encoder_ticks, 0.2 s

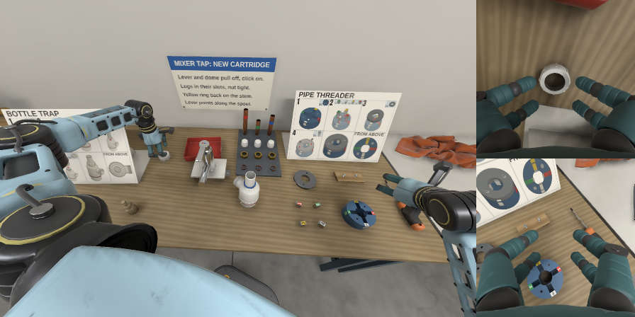R joints 13 39 -9 124 21 -85 124, 540 -300 1011, 70 -10 -70, -14 -99 0, 46, tips 19 -31 131, 19 31 131, -19 31 131, -19 -31 131. L joints 66 81 -83 74 -89 73 -149, 422 565 889, 0 0 -100, -79 -61 0, 46, tips 19 31 115, 19 -31 115, -19 -31 115, -19 31 115. Torso joints 739. Base. Head 25 50. Camera 122 34 1435, 58 27 -77, 42 -91 0
2194,2494,1941,3461,2292,1085,3457,46,19,-31,131,19,31,131,-19,31,131,-19,-31,131,2799,2969,1099,2895,1037,2874,350,46,19,31,115,19,-31,115,-19,-31,115,-19,31,115,739,0,0,2048,2333,2617

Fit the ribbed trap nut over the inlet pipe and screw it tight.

2194,2494,1941,3461,2292,1085,3457,46,19,-31,130,19,31,131,-19,32,130,-19,-32,130,2776,2950,1090,2873,1042,2840,345,46,19,31,114,19,-32,115,-19,-31,115,-19,31,115,739,0,0,2048,2332,2617
